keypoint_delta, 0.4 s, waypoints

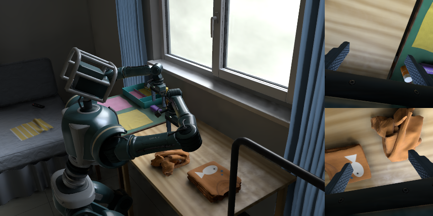R 28 720 1220, 0 100 0, -52 0 86, 110. L -57 712 1599, 0 100 0, -52 0 86, 110. Base. Camera 1674, -2 42 91, 100 5 0

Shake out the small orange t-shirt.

R500500500 L495523439521500466479500534 B500500500
